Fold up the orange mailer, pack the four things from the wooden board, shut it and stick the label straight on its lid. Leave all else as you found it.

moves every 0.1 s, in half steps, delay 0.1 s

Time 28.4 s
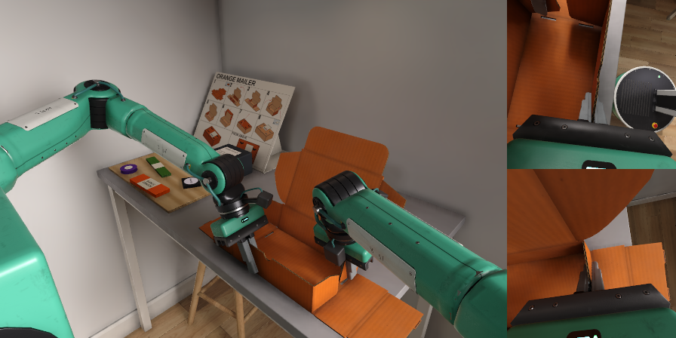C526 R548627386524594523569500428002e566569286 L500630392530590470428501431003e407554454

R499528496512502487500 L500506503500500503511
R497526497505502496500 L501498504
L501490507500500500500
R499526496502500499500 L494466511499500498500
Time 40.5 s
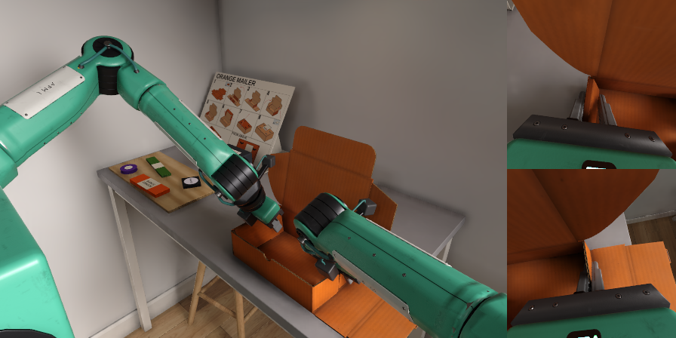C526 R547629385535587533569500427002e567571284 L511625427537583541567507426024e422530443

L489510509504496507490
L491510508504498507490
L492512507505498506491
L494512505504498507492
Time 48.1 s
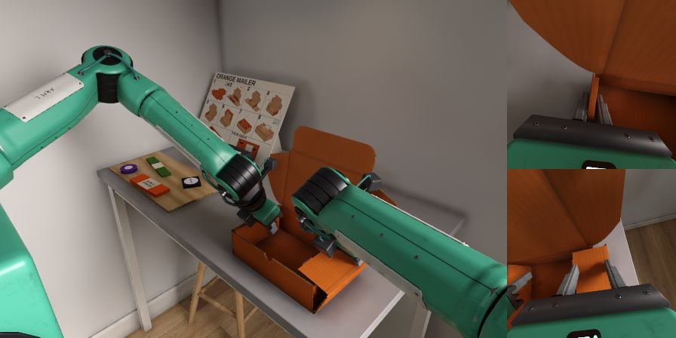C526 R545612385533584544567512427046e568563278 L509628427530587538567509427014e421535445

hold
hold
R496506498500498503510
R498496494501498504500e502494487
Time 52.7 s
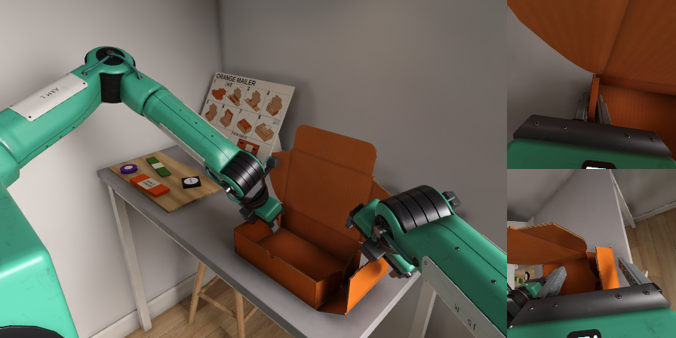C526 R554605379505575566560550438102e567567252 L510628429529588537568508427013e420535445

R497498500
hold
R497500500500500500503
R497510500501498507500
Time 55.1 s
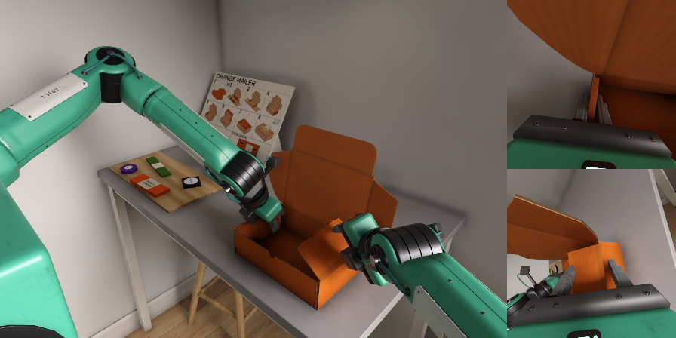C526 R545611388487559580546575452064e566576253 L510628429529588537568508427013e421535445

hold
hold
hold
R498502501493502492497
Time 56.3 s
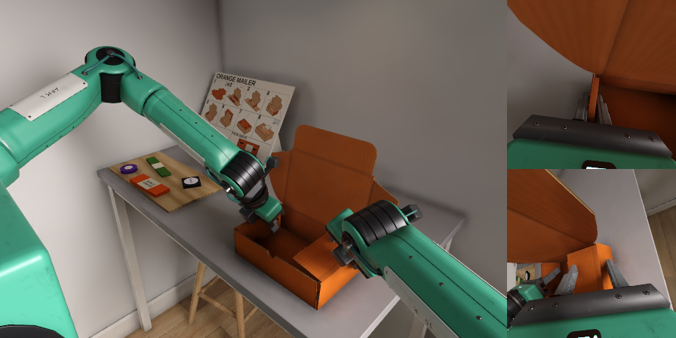C526 R545615389505574567559552438053e568573262 L510628429529588537568508427013e421535445

R501512504484500485500e503482534
R500512503484500485500e501482538
R501510502484500485496
R500510503484500485500
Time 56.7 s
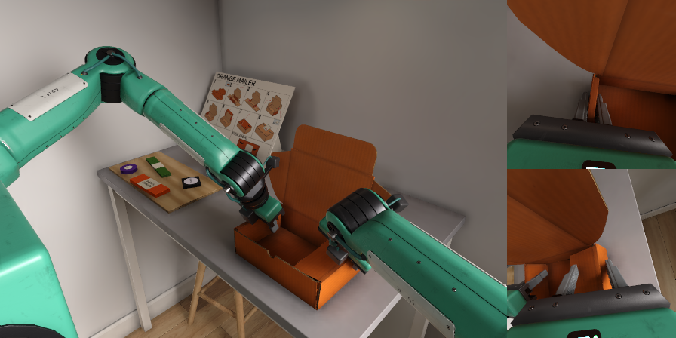C526 R546618390514581557565536433049e568569270 L510628429529588537568508427013e421535445

R500512503484500485497
R501512502486500483500
R503512500487502485500
R506510500487502485500
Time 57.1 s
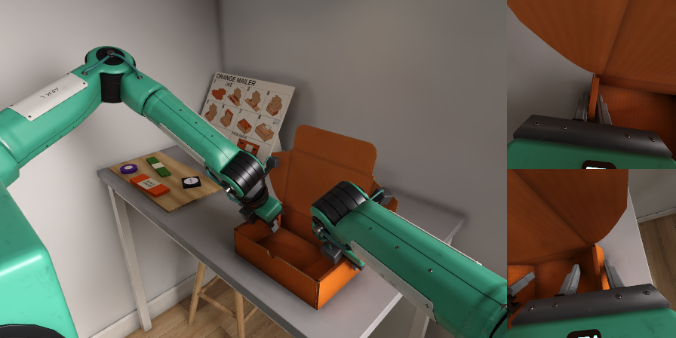C526 R546620390523584548568521430046e568568277 L510628429529588537568508427013e421535445

R506510500490500485497
R504512499490500485500
R504512499490500485500
R503510500488500486500
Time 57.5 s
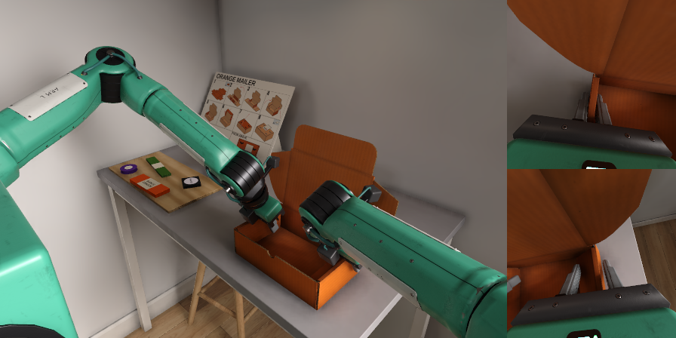C526 R547622390533585541570508429043e567566283 L510628429529588537568508427013e421535445

R503508500490500488500
R503510500491500489500
R503510497492502488496
R503508497492500488500
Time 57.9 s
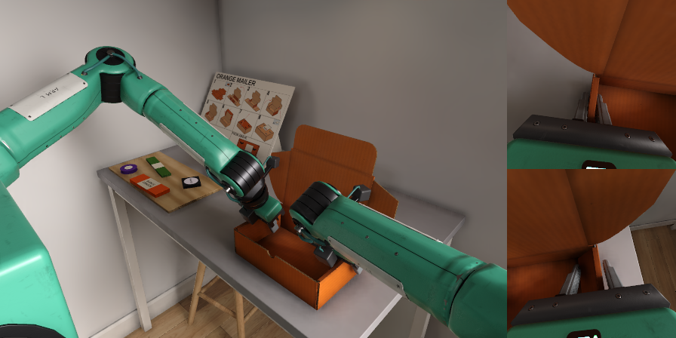C526 R548625391540585535570497428041e566566288 L510628429529588537568508427013e421535445

R503508497492500491487
R505506496
R503504495497500497490
R506506492497500497490
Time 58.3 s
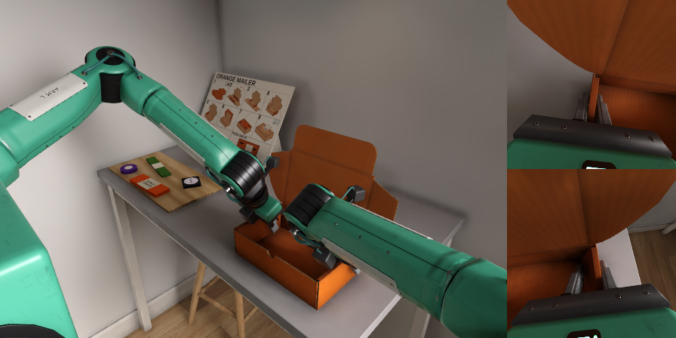C526 R549625390544584533570491429030e566565291 L510628429529588537568508427013e421535445

R509506489496502498490
R512506487495502497490e500496500
R512508487493502495490e500492503
R511508488493502495490
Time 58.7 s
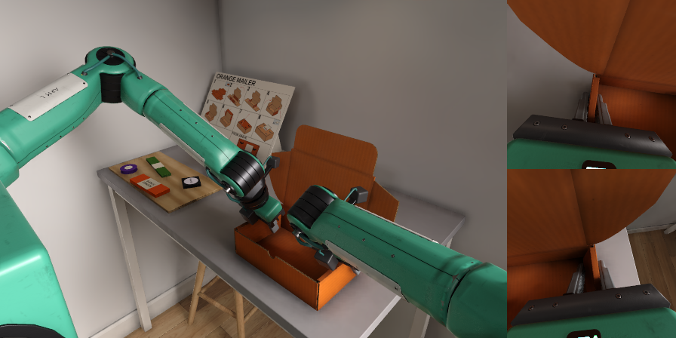C526 R549625389543583534570493429025e566565289 L510628429529588537568508427014e421535445

R511508491493504495490 L497504503503500500500
R511508491493504495490
R509508492492502494490
R509508492492502494490
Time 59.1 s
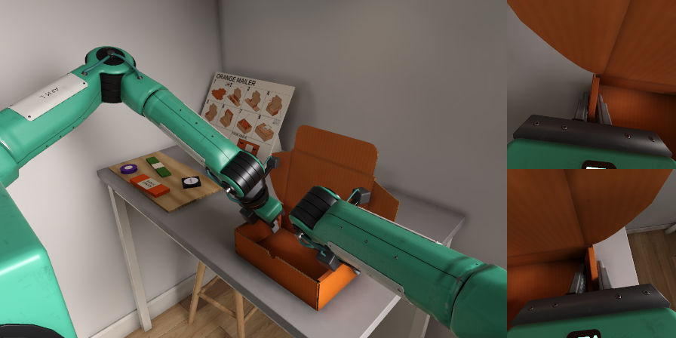C526 R550625389543583535570494429020e566565287 L510628429529588537568508427014e421535445

R508508493492504494490
R508510493492504494491
R506510495493502495491
R506510495493502495491
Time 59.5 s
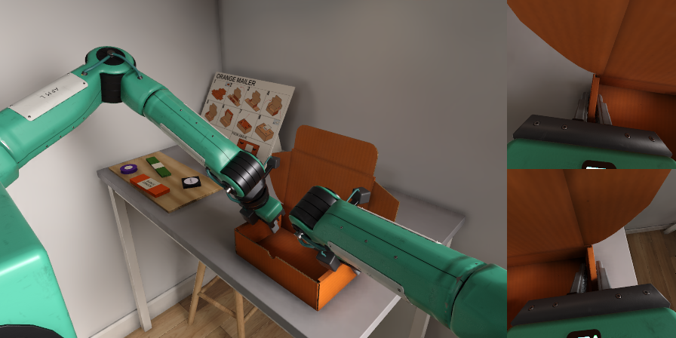C526 R550625389543583535570493429017e566565288 L510628428529588537568508427013e421535445

R506510495493504495492
R505508496493504495492
R505508496493502495493
R502508499493502495494
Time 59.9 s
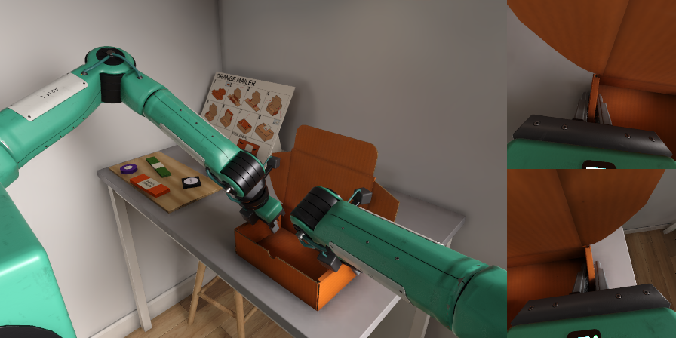C526 R550625388543583534570493429012e566565287 L510628428529588537568508427013e421535445

R502508499493502495494
R502508499495502497494
hold
hold
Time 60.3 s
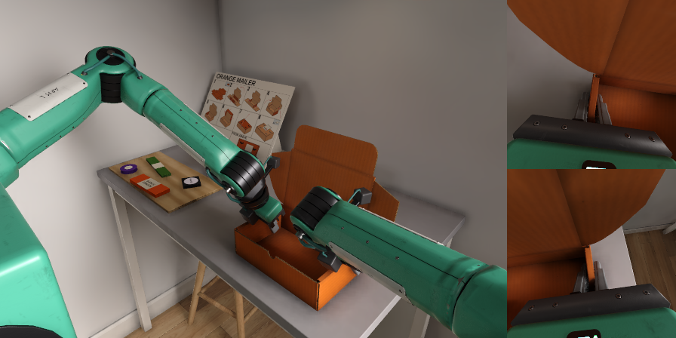C526 R551625388544583534570492429011e566565287 L510628429529588537568508427013e421535445

hold
R502514499493502495507
R502520499
R500526500495500497507
R500530500496500498507
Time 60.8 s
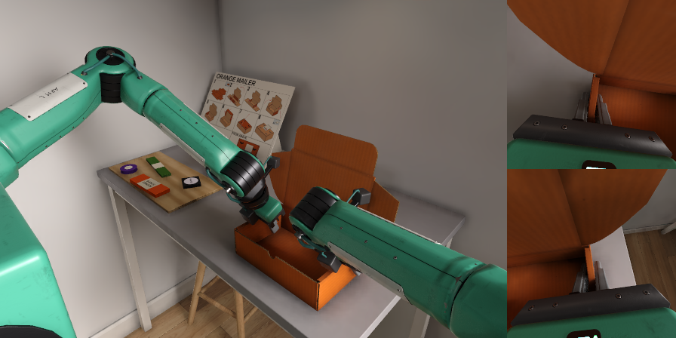C526 R551626388545583533569491428013e566565288 L510628429529588537568508427013e421535445

R502532499
R500534500497500497507
R501534502
hold
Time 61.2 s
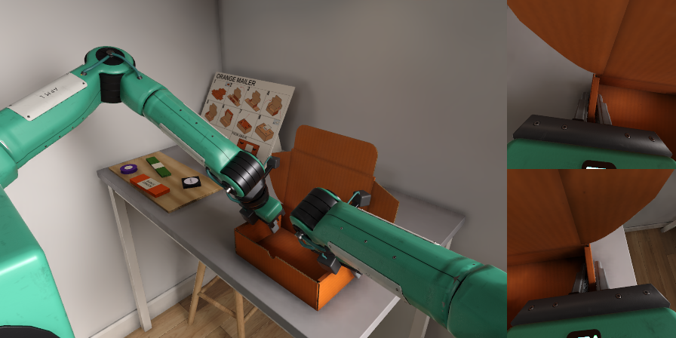C526 R550627388543585531570491429014e566565289 L510628429529588537568508427013e421535445

R504530502
hold
hold
L503504503507500496490
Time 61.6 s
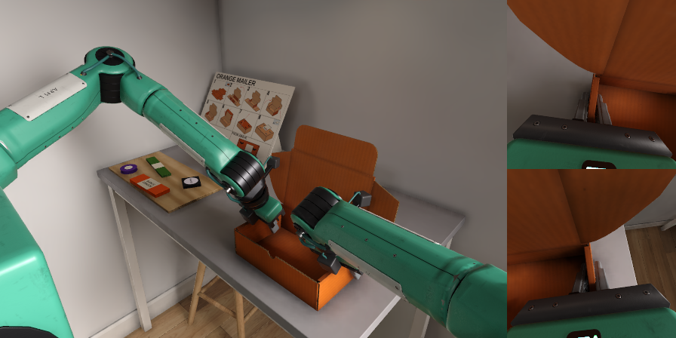C526 R550628388542586530570490429013e566566289 L510629428529588537568508427013e421535445

L505502503512500492513
L508502503513500491500
L510500502513500491500
L503480500499498490500
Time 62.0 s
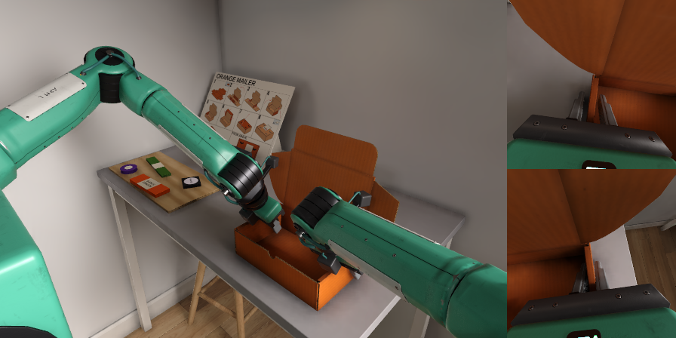C526 R550628388542586529570490429013e566566289 L510628429532586540568509427026e421535445

L496452501488498489497e458482512
L492420507488506489500e441462511
L492410512493516492496
L490436525497536490500
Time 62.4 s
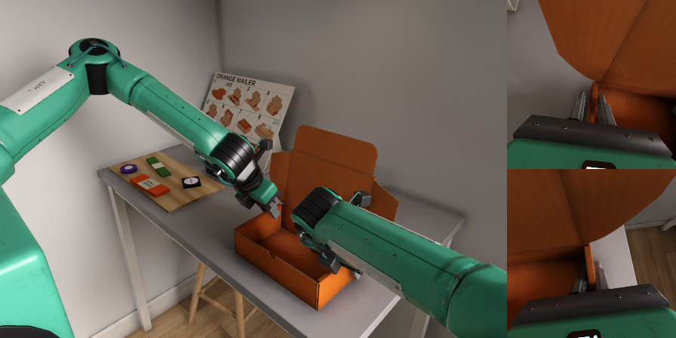C526 R550628388542586530570490429014e566565289 L510615429539586533566499425020e414531447

L486468539496552483495
L483488541493560482500e394534530
L484496540493562482496e406536523
R506528500 L490496538494558481500
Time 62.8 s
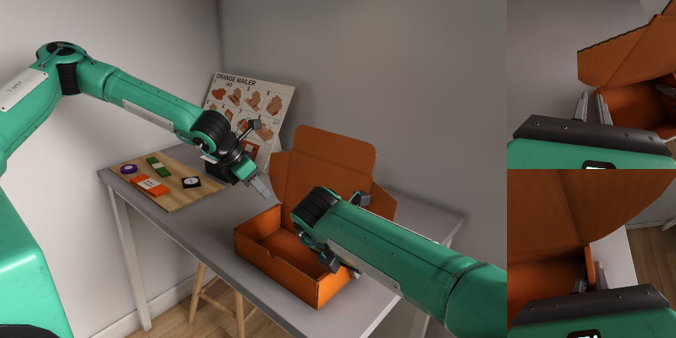C526 R550628388542586529570490429013e566566289 L507609437557581511532490406011e393533453

L493496535496552483500e439570518
L499498530495552485500e456604519
L505500527495554485500e479620515
L512502526496556483500e501614510
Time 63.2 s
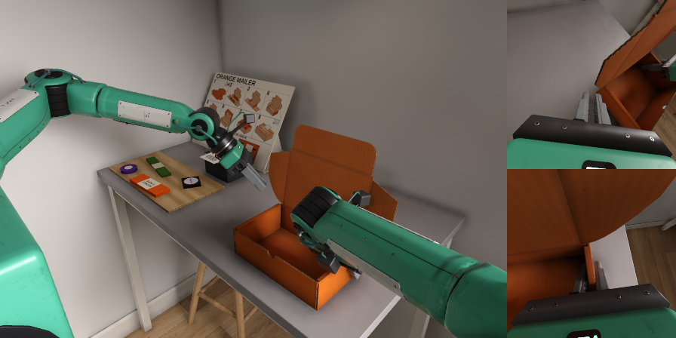C526 R550628388542586529570490429013e566566289 L505608444566574483491485402011e379548457

L522504526494558481503e534594503
L531504524494562481500
L537502518494562481500
L541500507494556481506
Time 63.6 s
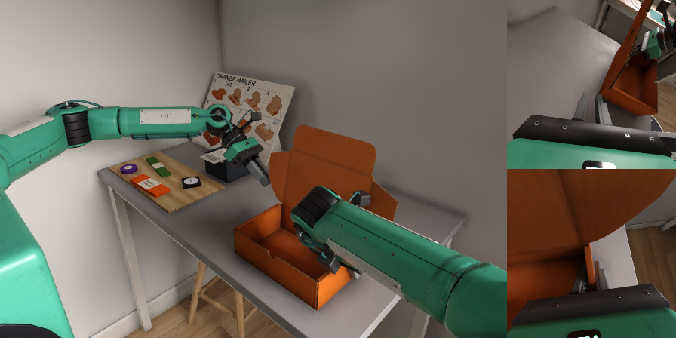C526 R550628388542586529570490429013e566565289 L510608451560563451448485416014e385568457

L550494481497538487500
L544488457500518494516
L510486444502506499500
L477486443500500500514
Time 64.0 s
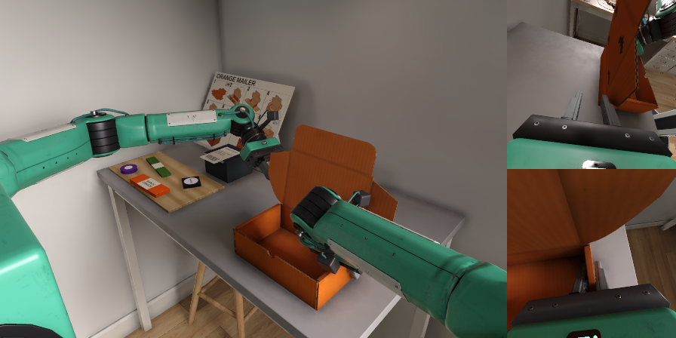C526 R550628388542586529570490429013e566565289 L519607445551557436428488432036e401574455

L478484440
L495478436
R507528499504506489507 L516466442
L527458455500502500485e524478498
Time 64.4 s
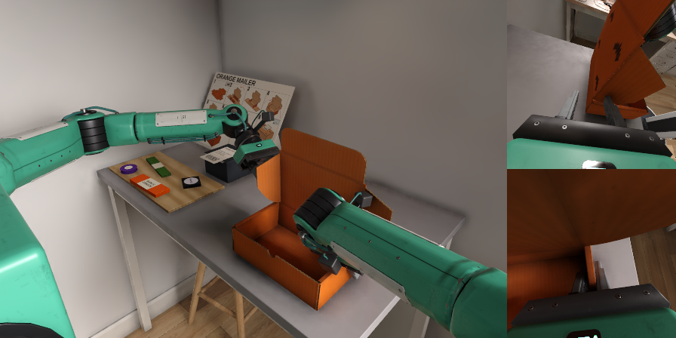C526 R550628388539586532572493431014e566566287 L515604435552558437428488431049e395572456

R507528499502508487507 L531458465e531474497
R506528500501508486507 L533468471497500500472
L535484483
R501528504504502489507 L531494490499498498484
